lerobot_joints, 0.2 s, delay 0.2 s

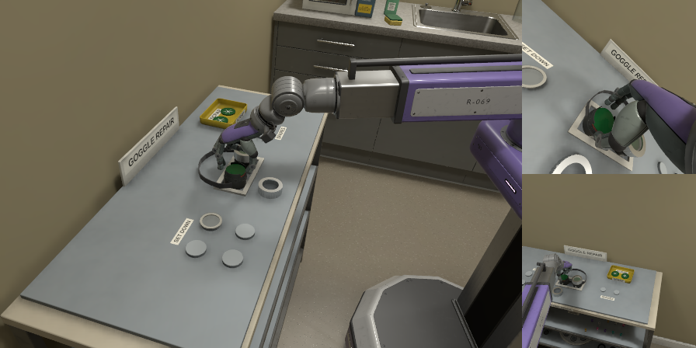R joints 0 84 97 -12 -49 20, 736 -21 906, 0 -1 -100, 96 -27 0, 54, tips 15 13 122, 24 82 123, 7 82 123, -8 31 78, -18 32 70. Torso joints 663. Base. Camera 686 752 1467, -2 -80 -60, -100 -2 5
{"j1.pos": 0.5, "j2.pos": 84.5, "j3.pos": 96.9, "j4.pos": -12.3, "j5.pos": -49.2, "j6.pos": 20.0, "grip.pos": 58, "thumb_x.pos": 14.8, "thumb_y.pos": 12.9, "thumb_z.pos": 121.7, "index_x.pos": 24.0, "index_y.pos": 81.7, "index_z.pos": 122.7, "middle_x.pos": 6.6, "middle_y.pos": 82.1, "middle_z.pos": 122.8, "ring_x.pos": -8.4, "ring_y.pos": 31.2, "ring_z.pos": 78.2, "little_x.pos": -18.2, "little_y.pos": 32.0, "little_z.pos": 70.2, "t1.pos": 663.0, "forward.pos": 0.0, "left.pos": 0.0, "turn_left.pos": 0.0}

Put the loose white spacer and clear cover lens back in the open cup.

{"j1.pos": -3.8, "j2.pos": 86.6, "j3.pos": 109.8, "j4.pos": -14.3, "j5.pos": -52.2, "j6.pos": 24.5, "grip.pos": 60, "thumb_x.pos": 14.8, "thumb_y.pos": 12.0, "thumb_z.pos": 121.7, "index_x.pos": 24.0, "index_y.pos": 81.8, "index_z.pos": 122.7, "middle_x.pos": 6.5, "middle_y.pos": 82.2, "middle_z.pos": 122.9, "ring_x.pos": -8.4, "ring_y.pos": 31.1, "ring_z.pos": 77.8, "little_x.pos": -17.9, "little_y.pos": 32.0, "little_z.pos": 70.6, "t1.pos": 663.0, "forward.pos": -0.1, "left.pos": 0.0, "turn_left.pos": 0.0}
